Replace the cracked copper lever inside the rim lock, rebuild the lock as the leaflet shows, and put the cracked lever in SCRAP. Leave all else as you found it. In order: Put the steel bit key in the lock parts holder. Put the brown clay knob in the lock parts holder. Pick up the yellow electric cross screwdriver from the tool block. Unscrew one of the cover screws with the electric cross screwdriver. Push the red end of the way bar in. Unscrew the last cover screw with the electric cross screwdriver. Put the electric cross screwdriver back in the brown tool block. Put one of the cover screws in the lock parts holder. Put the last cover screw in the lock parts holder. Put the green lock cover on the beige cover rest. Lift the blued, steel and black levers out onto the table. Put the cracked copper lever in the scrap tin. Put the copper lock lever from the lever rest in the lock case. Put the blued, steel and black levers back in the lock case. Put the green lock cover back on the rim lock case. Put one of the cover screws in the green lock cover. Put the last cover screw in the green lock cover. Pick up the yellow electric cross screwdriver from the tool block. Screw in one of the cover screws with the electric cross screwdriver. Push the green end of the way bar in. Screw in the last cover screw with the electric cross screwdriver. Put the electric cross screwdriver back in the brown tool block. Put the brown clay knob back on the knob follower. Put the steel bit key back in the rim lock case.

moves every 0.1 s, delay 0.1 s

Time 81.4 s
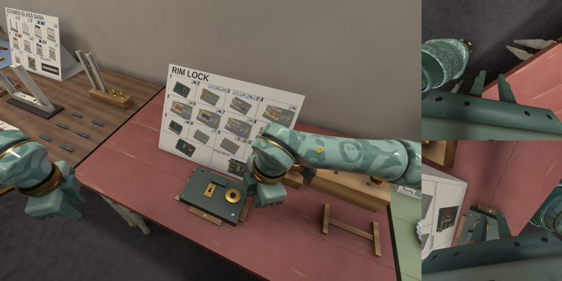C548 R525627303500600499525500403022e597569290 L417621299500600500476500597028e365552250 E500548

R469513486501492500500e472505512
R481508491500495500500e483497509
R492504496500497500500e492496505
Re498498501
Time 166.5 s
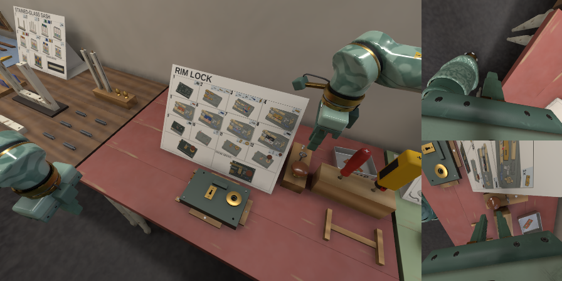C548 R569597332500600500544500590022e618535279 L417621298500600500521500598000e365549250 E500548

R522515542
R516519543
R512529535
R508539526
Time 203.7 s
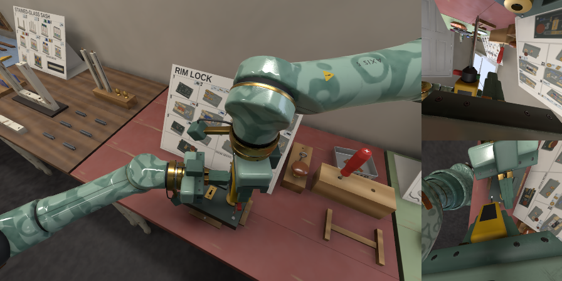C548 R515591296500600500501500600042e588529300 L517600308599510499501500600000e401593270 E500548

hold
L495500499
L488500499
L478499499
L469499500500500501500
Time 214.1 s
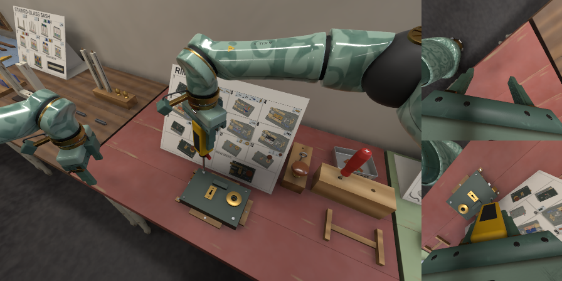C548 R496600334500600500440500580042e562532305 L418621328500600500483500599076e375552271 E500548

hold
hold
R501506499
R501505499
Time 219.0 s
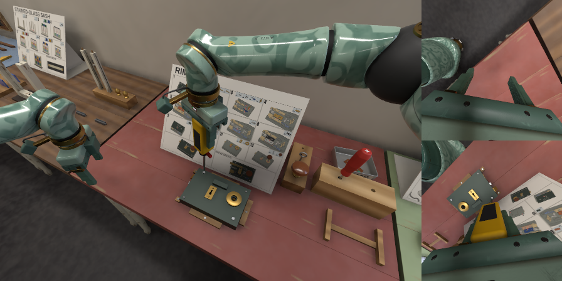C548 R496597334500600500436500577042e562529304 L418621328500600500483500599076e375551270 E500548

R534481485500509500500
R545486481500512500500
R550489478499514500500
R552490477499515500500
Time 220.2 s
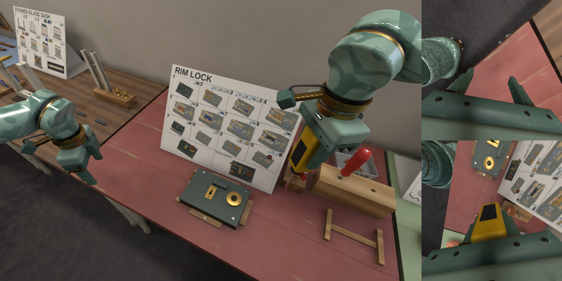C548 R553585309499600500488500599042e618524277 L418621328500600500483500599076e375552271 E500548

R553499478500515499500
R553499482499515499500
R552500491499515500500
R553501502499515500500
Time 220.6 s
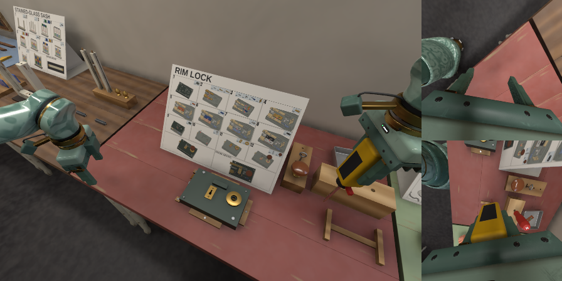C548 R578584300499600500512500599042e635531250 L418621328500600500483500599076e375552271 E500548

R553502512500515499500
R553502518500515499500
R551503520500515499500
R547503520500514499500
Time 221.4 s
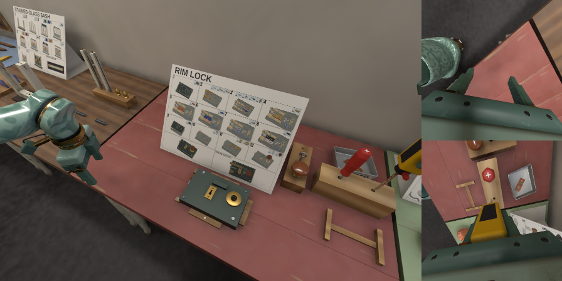C548 R613587311499600500546501589042e637536242 L417621328500600500483500599076e375552271 E500548

hold
hold
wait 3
R500500500500500499500
R500502500
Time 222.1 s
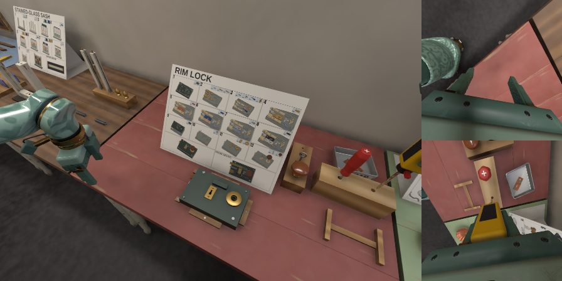C548 R614587312500600500546500589042e637536242 L418621328500600500483500599076e375552271 E500548

R499504501500500499500
R498504501500500499500
R499504501
R500504500500500499500
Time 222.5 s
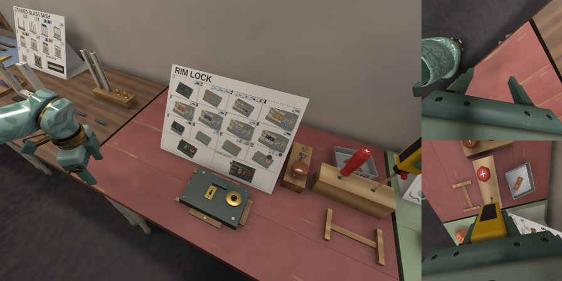C548 R614589312501600500546500589042e637536243 L418621328500600500483500599076e375552271 E500548

R500504499
R499504499
R500504499
R500504500
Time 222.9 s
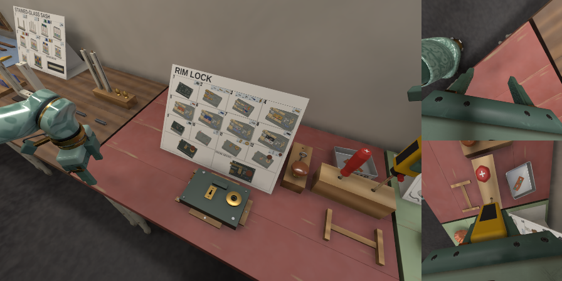C548 R614592312502600500546500589042e637536243 L418621328500600500483500599076e375552271 E500548

R500504500
R500504499
R500504499
R500502499
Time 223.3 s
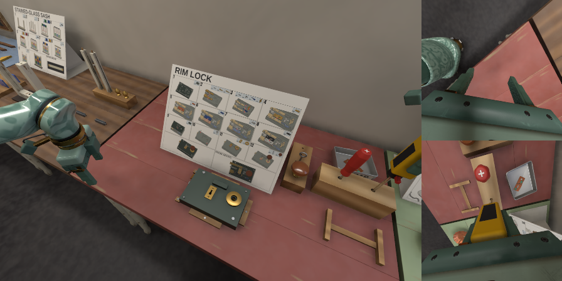C548 R614594312502600500546500589042e637537243 L418621328500600500483500599076e375552271 E500548

hold
hold
R499504500
R499511500
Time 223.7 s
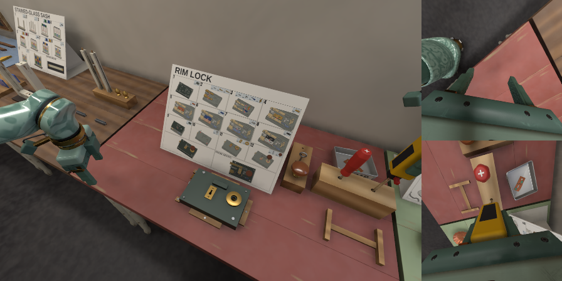C548 R614595312502600500546500589042e637537244 L418621328500600500483500599076e375552271 E500548

R500518500
R500521500
R500520500
R500515499
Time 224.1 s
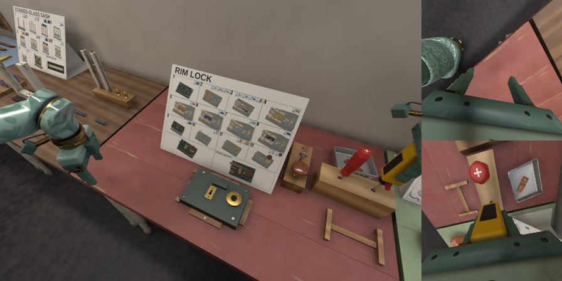C548 R613604312502600499546500589042e636538245 L418621328500600500483500599076e375552271 E500548

R501509499
R500504500
R500502500
hold
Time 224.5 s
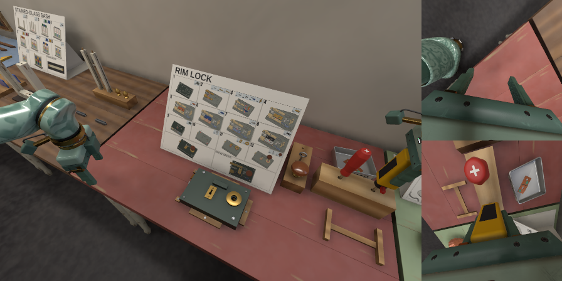C548 R614607313502600499546500589042e637539245 L418621328500600500483500599076e375552271 E500548

hold
R500499500500500500500
hold
hold
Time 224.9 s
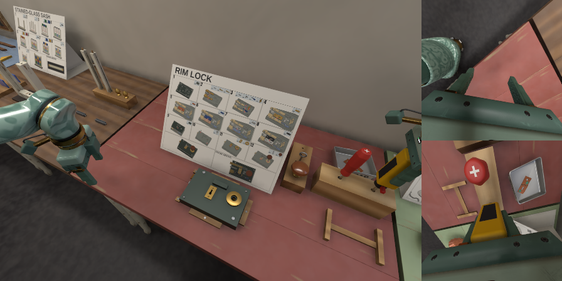C548 R613607312501600499546500589042e636539245 L418621328500600500483500599076e375552271 E500548

hold
R500500500500500500532
hold
hold
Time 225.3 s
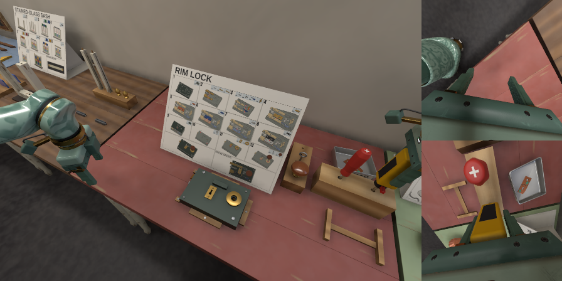C548 R614607313501600499546501589074e636539245 L418621328500600500483500599076e375552271 E500548

hold
hold
hold
R501495499 L501497492
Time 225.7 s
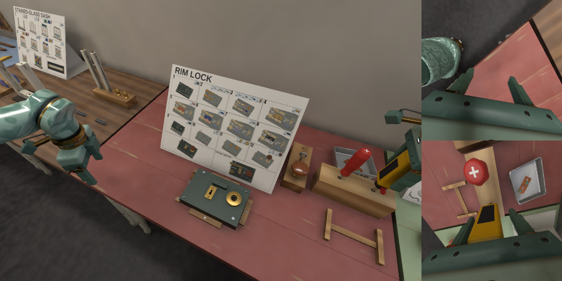C548 R613607313501600499546500589074e636539245 L418621328500600500483500599076e375552271 E500548

R501490498 L503494483
R500480498 L504491470
R499470499 L505490462
R499464499 L505493466
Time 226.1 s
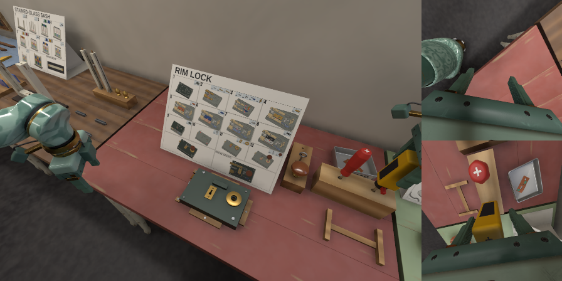C548 R614599312501600499546500589074e637538244 L419618317500600500483500599076e371550264 E500548

R499464499 L504496476
R496466497500500500500 L502499487
R489469493500500500486
R477478485
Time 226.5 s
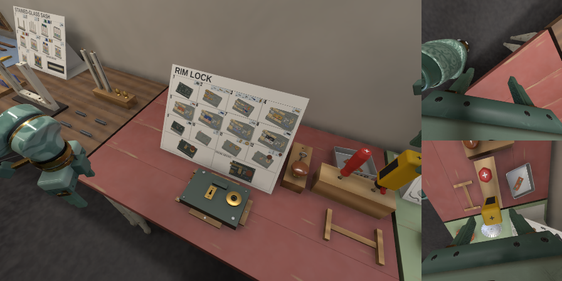C548 R611584311501600500546500589061e637535243 L420617310500600500483500599076e369549260 E500548

R466488479
R458501474 L500499500
R455510473500500501500
R456516473
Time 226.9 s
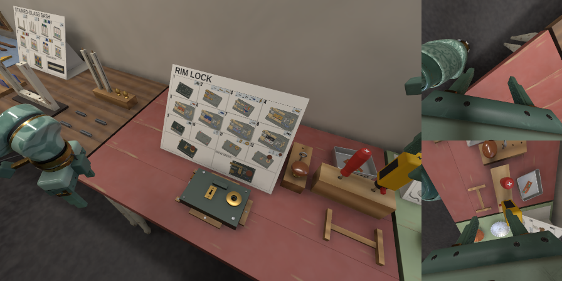C548 R595583301502600500546499589060e637536242 L420617310500600500483500599076e369549260 E500548

R459518475
R468515480
R479510487
R490505493
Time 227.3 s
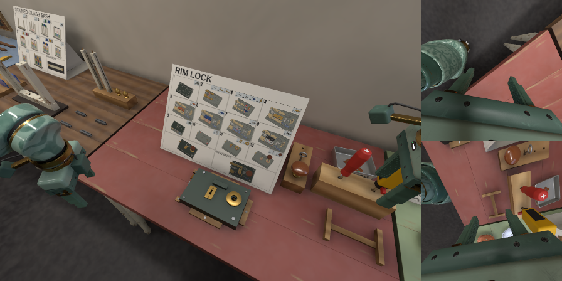C548 R582589293501600500546499589060e636536245 L420617310500600500483500599076e369549260 E500548

hold
hold
hold
B500498496
B500493486
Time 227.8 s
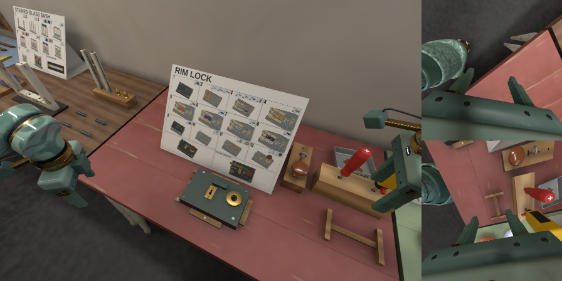C548 R581590292500600500546500589060e637536245 L420617310500600500483500599076e369549261 E500548

R501500500 B500485471
B500477456
B500471443
B500467434
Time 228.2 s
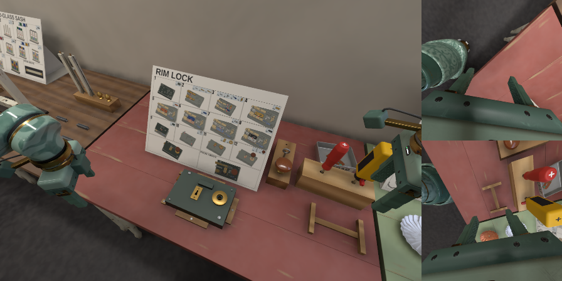C548 R581589292500600500546500589060e639536242 L420617310500600500483500599076e372549264 E500548

B499464429
B499463427
B499464430
B499467436
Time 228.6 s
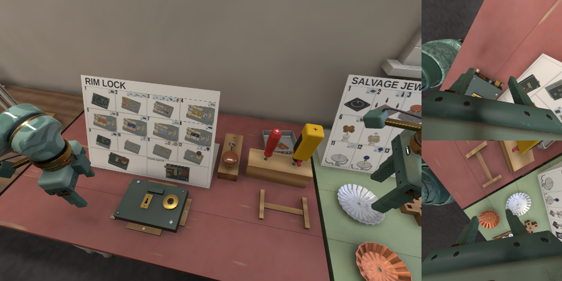C548 R581590292500600500546500589060e636536245 L420617310500600500483500599076e369549260 E500548

B500473446
B500479459
B500486474
hold
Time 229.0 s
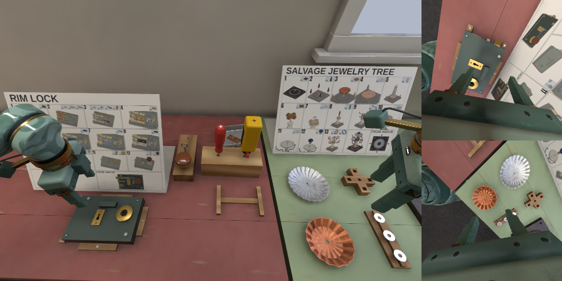C548 R581590292500600500546500589060e636536245 L420617310500600500483500599076e369549260 E500548

hold
hold
hold
hold
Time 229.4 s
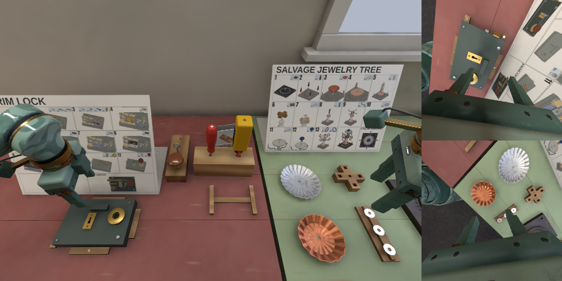C548 R581589292500600500546500589060e637536245 L420617310500600500483500599076e369549260 E500548

hold
hold
L505499497500494500500
L511497495500486500485
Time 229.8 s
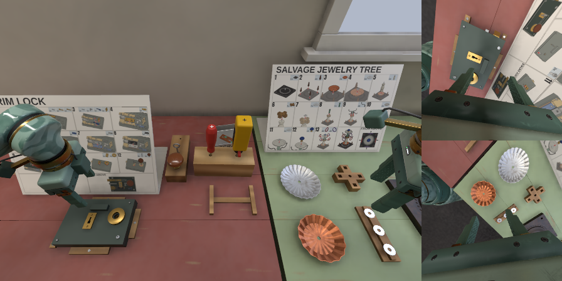C548 R581590292500600500546500589060e636536246 L420617310500600500483500599076e369549260 E500548

L520495491500476500500
L527494488500467500500
L532493486500462500500
L533494486500459499500
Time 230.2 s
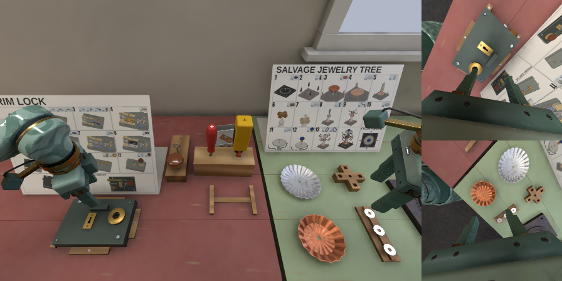C548 R581590292500600500546500589060e636536246 L429615306500600499445500584061e372552265 E500548

L532495489500458499500
L531496494500457500500
L529497506500458500500
L527498516500458500500
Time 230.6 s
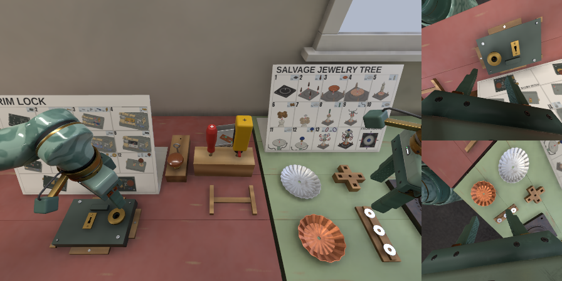C548 R581590292500600500546500589060e636536246 L441613302500600500410500543061e376556271 E500548

L524499523500458500500
L523499527501458500500
L522500529501458500500
L523501529501458499500
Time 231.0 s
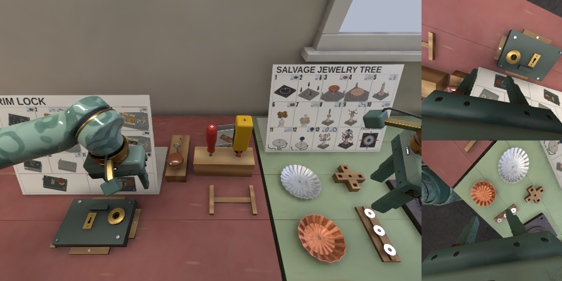C548 R581590292500600500546500589060e636536246 L453613313500600500403500475061e389563283 E500548

L523502529501458499500e526504520
L522502528500459500500e526496521
L522501529500459500500e527493520
L523502529501458500500e528496518
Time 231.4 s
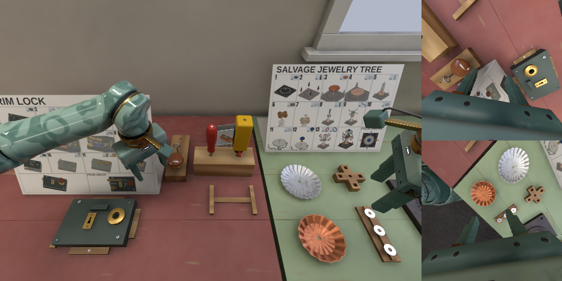C548 R581589292500600500546500589060e636536245 L463613325500600499436499423061e401563292 E500548

L522504527501460500500e528498515
L520506525501463500500e526499513
L515507520501472500500e520498509
L509507512501482500500e513501505
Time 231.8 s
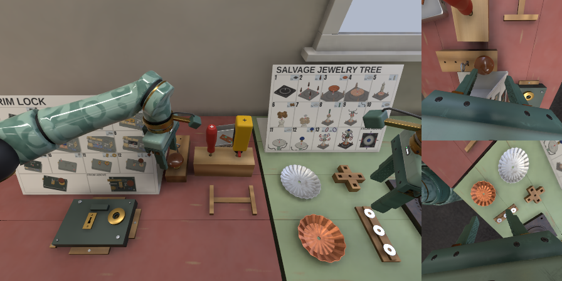C548 R581590292500600500546500589060e636536246 L471615335500600499482499402061e410563297 E500548

L504503506501491500500
hold
hold
hold
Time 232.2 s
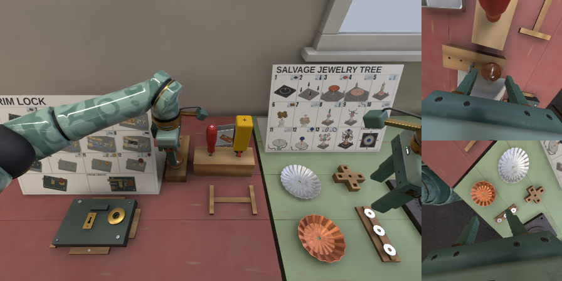C548 R581590292500600500546500589060e636536246 L474617339500600500499500400061e414563298 E500548

hold
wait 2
L498505500501500499500
L497511500
L497518499501500499500
